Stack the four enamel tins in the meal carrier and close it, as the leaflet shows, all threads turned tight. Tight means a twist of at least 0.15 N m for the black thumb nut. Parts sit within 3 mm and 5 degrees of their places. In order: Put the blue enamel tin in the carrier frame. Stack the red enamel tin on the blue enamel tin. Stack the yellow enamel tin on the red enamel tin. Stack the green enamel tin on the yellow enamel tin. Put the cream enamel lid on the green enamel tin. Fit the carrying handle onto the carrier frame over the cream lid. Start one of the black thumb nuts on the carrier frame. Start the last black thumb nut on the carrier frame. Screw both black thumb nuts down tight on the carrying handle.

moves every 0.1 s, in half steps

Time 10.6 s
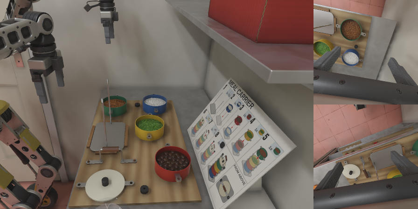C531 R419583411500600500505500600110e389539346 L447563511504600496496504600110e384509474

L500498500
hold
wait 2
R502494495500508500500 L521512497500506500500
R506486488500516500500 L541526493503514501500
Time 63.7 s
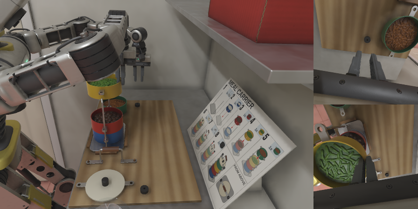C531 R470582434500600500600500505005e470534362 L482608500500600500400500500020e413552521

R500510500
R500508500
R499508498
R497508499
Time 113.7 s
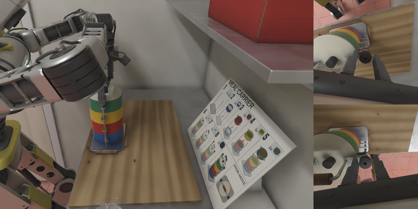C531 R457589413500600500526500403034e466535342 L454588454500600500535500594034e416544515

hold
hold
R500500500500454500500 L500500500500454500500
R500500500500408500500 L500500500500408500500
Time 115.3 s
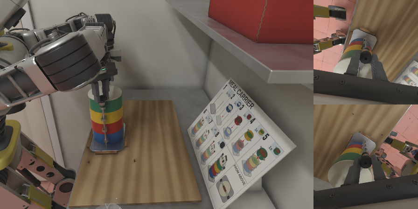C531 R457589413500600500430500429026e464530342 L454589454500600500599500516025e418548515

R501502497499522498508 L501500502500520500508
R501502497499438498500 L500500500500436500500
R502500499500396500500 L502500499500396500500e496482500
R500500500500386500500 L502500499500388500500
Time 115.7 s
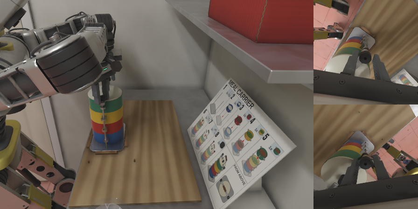C531 R457589413500600500456500410034e465531341 L454589454500600500588500547033e417547515

R500500500500386500500 L500500500500386500500
R500500500500386500500 L500500500500386500500
R500500500500388500500e507516501 L500500500500386500500e493480499
R500500500500386500500 L500500500498386501500
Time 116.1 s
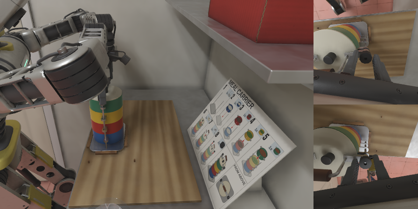C531 R457589413500600500547500412034e467536341 L454589454500600500514500599033e416544515

R500500500500386500500 L500498500498386501500
R500500500500402500466 L500500500500402500466
R500500500500480500500 L500500500500480500500e497492499
R500500500500564500500e494482501 L499500498500564500500
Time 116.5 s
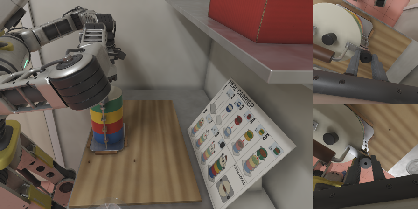C531 R457589413500600500581500442024e468539342 L454588454500600500469500595026e415541515

R500500500500606500500 L499500498500606500500
R500500500500614500500 L498500501500614500500
R502500499500614500500 L498500501500614500500
R502500499500614500500e488476499 L498500501500612500500
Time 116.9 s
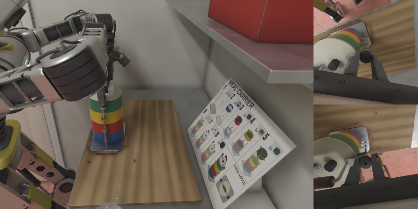C531 R457589413500600500505500400024e466535342 L454589454500600500555500583026e417545515

R502500499500614500500 L498500501500612500500
R501500497500614500500 L499500503500614500500e501510502
R501500497500614500500 L499500503502614499500
R501500497500598500510 L499500503502598499510
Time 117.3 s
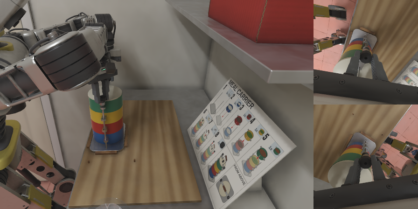C531 R457589413500600500430500429024e464530342 L454589454500600499599500516026e418548515

R501500497500520500500 L502500504502520499508
R501500497500438500500 L502500504502436499500
R500500500500396500500e508516498 L501500502500396500500e496482500
R500500500500386500500 L500500500500388500500
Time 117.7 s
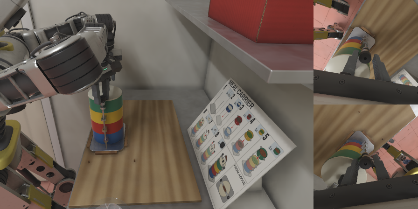C531 R457589413500600500456500410034e465531341 L454589454500600500588500547034e417547515

R500500500500386500500 L500500500500386500500
R500500500500386500500 L500500500500386500500
R500500500500386500500 L500500500500386500500e494482501
R500500500500386500500 L500500500500386500500
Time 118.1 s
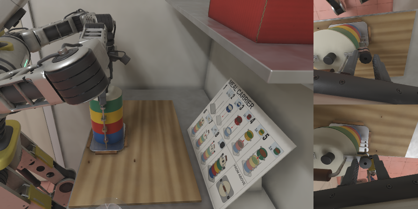C531 R457589413500600500547500412034e467536342 L454589454500600500514499599034e416544515

R500500500499388498500e505514502 L500500500500386500500
R500500500499402498466 L500500500498402501466
R498500501500478500500 L500500500500480500500e496492502
R500500500501564502500 L500500500500564500500
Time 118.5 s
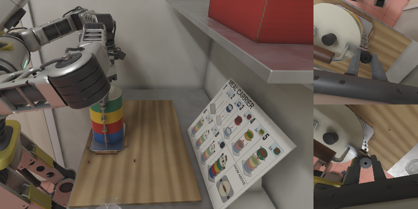C531 R457589413500600500582500442026e468539342 L454589454500600500468500595024e416541515

R500500500500606500500 L500500500500606500500
R502500499500606500500 L500500500500606500500
R502500499500568500500e493484499 L500500500500566500500
R502500499500526500500 L500500500500524500500
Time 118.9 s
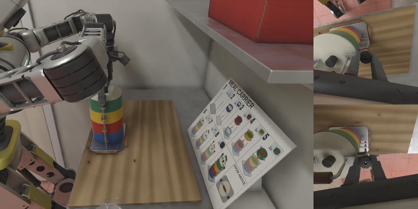C531 R457589413500600500527500404026e466535342 L454589454500600500535500594024e417545515

L500500500500504500500
hold
R502500499500508500500 L500500500500508500500
R502500499500546500500 L500500500500546500500e500500500
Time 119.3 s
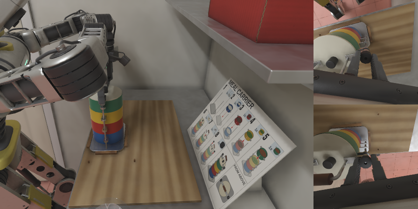C531 R457589413500600500520500402026e466535342 L454589454500600500541500591024e417545515

R502500499500586500500 L500500500500588500500
R504500498500608500500 L501500502500608500500
R504500498500614500500 L501500502500614500500
R503500496502614499500e487474495 L501500502500614500500e502512499
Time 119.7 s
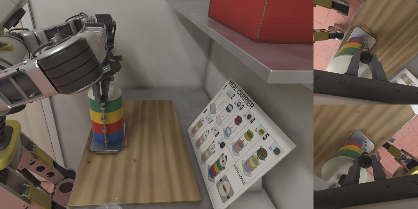C531 R457589413500600500445500417026e465532342 L454589454500600500594500535024e418548515

R503500496502598499510 L501500502502598499510
R503500496500522500508 L501500502502520499500
R502500499500438500500 L501500502500436500500
R500500500499394498500 L500500500500396500500
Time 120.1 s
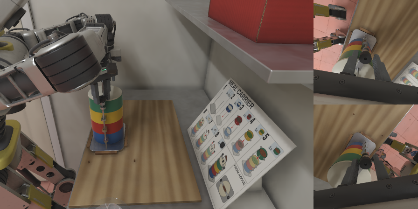C531 R457589413500600500447500415034e464530341 L454589454500600500593500538034e418548515

R500500500499386498500 L500500500500388500500e494480501
R500500500500386500500 L500500500500386500500
R500500500500386500500e507516501 L500500500500386500500
R500500500500388500500 L500500500500386500500
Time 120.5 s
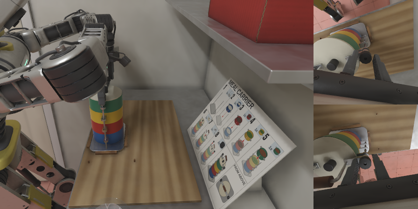C531 R457589413500600500518500402034e466535341 L454589454500600500544500590034e417545515

R498500501500388500500 L500500500500386500500
R500502500498386501500 L500500500500386500500
R500502500499400498466 L502500499499402498466e493480499
R500500500500480500500 L500500500499480498500
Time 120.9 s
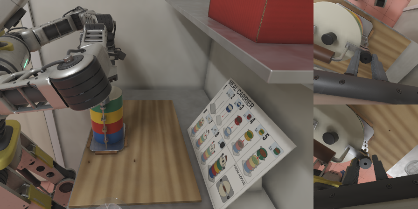C531 R457589413500600500584500446026e468539342 L454589454500600501464500593025e416541515

R500498500500564500500e493482499 L500500500498564501500
R502498499500606500500 L500500500500606500500
R502498499500614500500 L500500500500614500500
R502498499500616500500 L500500500500614500500
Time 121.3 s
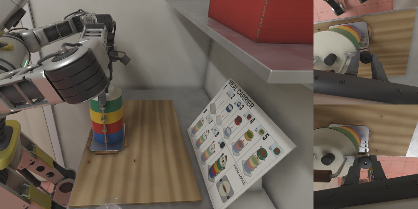C531 R457589413500600500536500407026e467536342 L454589454500600500527500596025e417544515

R501498497500616500500e489474496 L500500500500612500500e502512499
R501498497500616500500 L500500500500612500500
R501500497500616500500 L501500502500614500500
R501500497500616500500 L501500502500614500500
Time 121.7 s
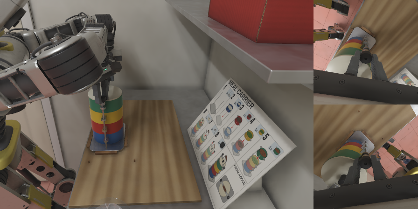C531 R457589413500600500446500416026e465532342 L454589454500600500594500535025e417548515

R501500497500602500510 L501500502502598499510
R501500497500524500508e495490498 L501500502502520499509e500496500
R502498499500440500500 L501500502500436500500
R500498500499396498500 L500500500500396500500
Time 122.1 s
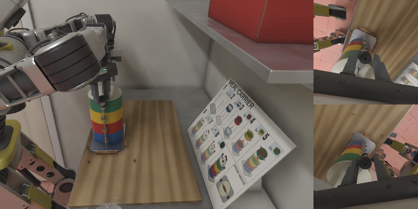C531 R457589413500600500447500415034e464530341 L454589454500600500593500538034e418548515

R500500500500388500500 L500500500500388500500
R500502500500386500500 L500498500500386500500e494480501
R500500500500386500500 L500500500498386501500
R500500500500386500500e506516499 L500500500500386500500
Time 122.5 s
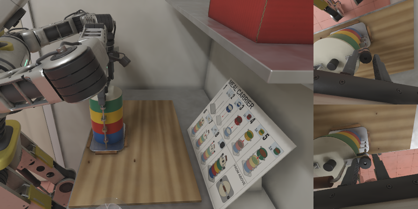C531 R457589413500600500518500402034e466535341 L454589454500600500544500590034e417545515

R500500500500386500500 L500500500500386500500
R500500500500386500500 L500500500500386500500e492480502
R500500500500402500466 L500500500500402500466
R500500500500480500500 L500500500500480500500
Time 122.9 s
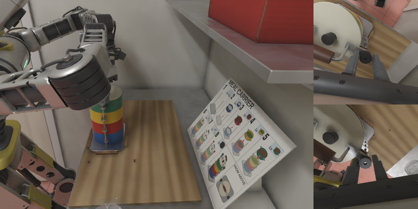C531 R457589413500600500584500446025e468539342 L454589454500600500464500593026e416541515

R500500500500564500500 L500500500500564500500
R502500499500606500500e491478500 L500500500500606500500
R502500499500614500500 L500500500500614500500
R502500499500616500500 L500500500500614500500e502514504
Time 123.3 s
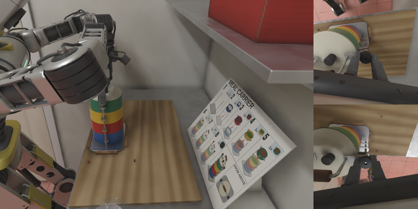C531 R457589413500600500526500404025e467536341 L454589454500600500537500593026e417545515

R502500499500616500500 L500500500500614500500
R501500497500616500500 L501500502500612500500
R501500497500616500500e487472500 L501500502500612500500
R501500497500616500500 L501500502500614500500
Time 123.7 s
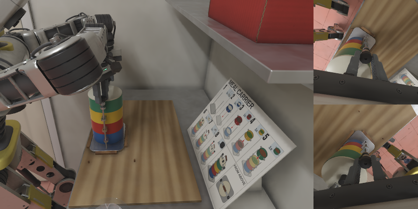C531 R457589413500600501446501416025e465532341 L454589454500600500594500535026e418548515

R501500497498600501510 L501500502500598500510
R501500497497522499500 L501500502500520500508e498496501
R502500499499448498500 L500500500500444500500
R500500500500444500500 L500500500500442500500
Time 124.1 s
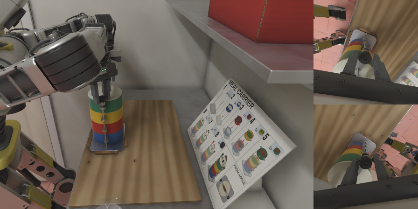C531 R457589413500600500437500422035e464530341 L454589454500600500596500526034e418548515

R500500500500476500500 L500500500500476500500
R500500500
R500500500500500500500
R500500500
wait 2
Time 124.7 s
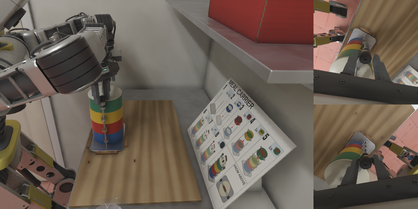C531 R457589413500600500446500416035e464531341 L454589454500600500593500536034e417548515

R500500500500454500500 L500500500500454500500
R500500500500408500500 L502500499500406500500
R499500498500388500500e507518501 L502500499498388501500e496482500
R500500500500386500500 L499500498498388501500
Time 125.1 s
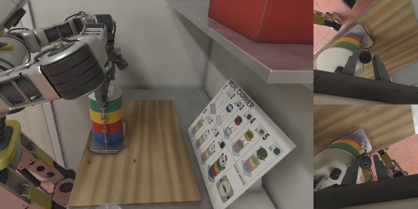C531 R457589413500600500496500400035e466534341 L454589454500600500561500579034e417546515

R500500500500386500500 L500498500500386500500
R500500500500386500500 L500500500500386500500
R500500500499388498500 L500500500500386500500e493478499
R500500500499402498465 L498500501500402500466
